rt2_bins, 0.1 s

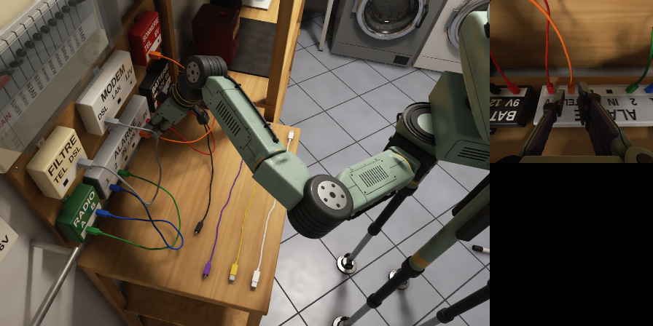R 869 55 182, 57 1 -82, 0 100 1, 23. Base. Camera 540 638 873, 9 -60 -79, -97 -22 6

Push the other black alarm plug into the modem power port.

0 116 128 144 128 128 128 206 128 128 128
